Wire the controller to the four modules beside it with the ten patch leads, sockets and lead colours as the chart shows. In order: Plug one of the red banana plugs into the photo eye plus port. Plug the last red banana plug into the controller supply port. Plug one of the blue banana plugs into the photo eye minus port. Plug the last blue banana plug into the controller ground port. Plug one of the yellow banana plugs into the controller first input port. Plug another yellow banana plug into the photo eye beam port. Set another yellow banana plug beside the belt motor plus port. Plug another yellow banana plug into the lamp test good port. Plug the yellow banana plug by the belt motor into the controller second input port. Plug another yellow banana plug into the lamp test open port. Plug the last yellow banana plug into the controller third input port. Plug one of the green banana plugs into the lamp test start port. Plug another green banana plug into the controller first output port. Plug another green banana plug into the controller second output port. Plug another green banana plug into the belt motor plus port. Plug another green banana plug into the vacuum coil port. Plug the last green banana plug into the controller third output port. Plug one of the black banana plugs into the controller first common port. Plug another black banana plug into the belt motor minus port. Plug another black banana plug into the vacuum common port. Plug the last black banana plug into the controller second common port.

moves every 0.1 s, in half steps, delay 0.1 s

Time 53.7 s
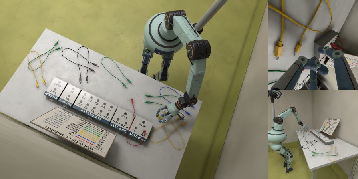C572 R581867315434565463438424479033t500528602i520511647m480512646e611755386

R469496517494538497500
R468496516496538496500
R469496515496536496500
R470496516496536496500
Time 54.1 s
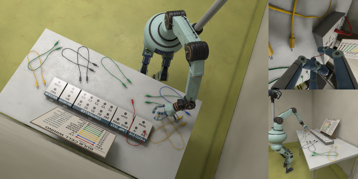C572 R574866320428566480433426501033t500528602i520511647m480512646e609757385

R469496515496538496500
R469496515496538496500
R472498514494536494500
R470496516494536494500
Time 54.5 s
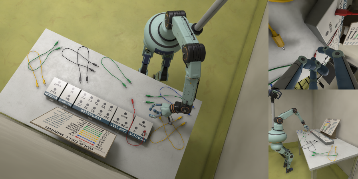C572 R567865323427568499433429522033t500528602i520511647m480512646e605759383

R469496515496536493500
R469496515496536493500
R470496513496536493500
R469496515497536492500
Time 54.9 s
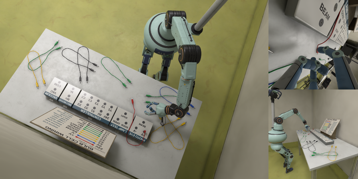C572 R561865327433572515438434543033t500528602i520511647m480512646e600761382

R470498516497536492500
R469496515496536490500
R468496516496536490500
R466496517497536489500
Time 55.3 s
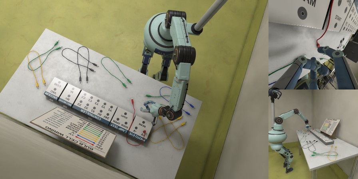C572 R554864331444577530448439560033t500528602i520511647m480512646e593763381

R468498516497534489500
R468498516497534489500
R468498519497536489500
R465498519498536487500
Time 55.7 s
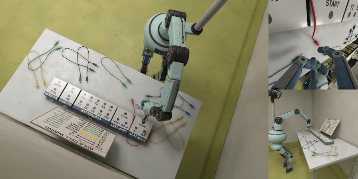C572 R547863335463583542464446576033t500528602i520511647m480512646e582765381

R465498519498534487500
R465504519497534486500
R468510516497532486500
R480526512501522490500
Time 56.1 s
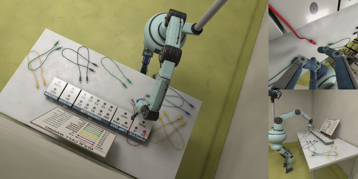C572 R540864340484587547479450584033t500528602i520511647m480512646e573769382

R493538504503510494500
R500528500
hold
hold
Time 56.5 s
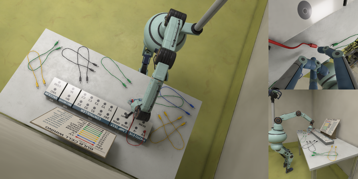C572 R538870340491587549483450585033t500528602i520511647m480512646e570774381

R493520504500502500500
R486540506
R489542506
R496532501
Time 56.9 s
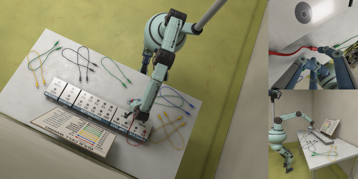C572 R537874341491586549484450585033t500528602i520511647m480512646e569777381

R500518500
R501506499
hold
hold
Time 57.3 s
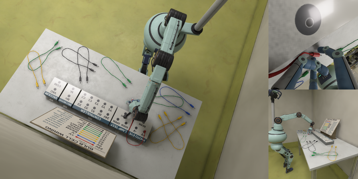C572 R536878341491587549484450585033t500528602i520511647m480512646e569780380

Ri494497500m506496500
Ri487493494m512493495
Ri487493493m513492493
Ri487493493m513492493
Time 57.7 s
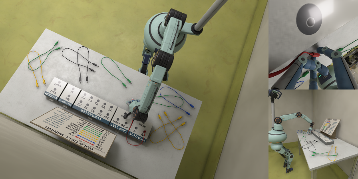C572 R537878341491587549484450585025t500528602i514508646m485509646e569779380

Ri487494492m513493492
Ri487495492m513495492
Rm513497492
Rt500499498i488497493m513499493
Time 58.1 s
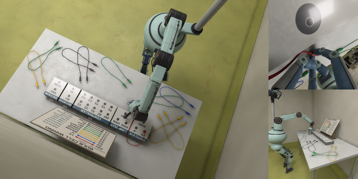C572 R536878341491587549484450585018t500528602i510503642m488502643e569779380

Rt500499497
hold
hold
R500486500
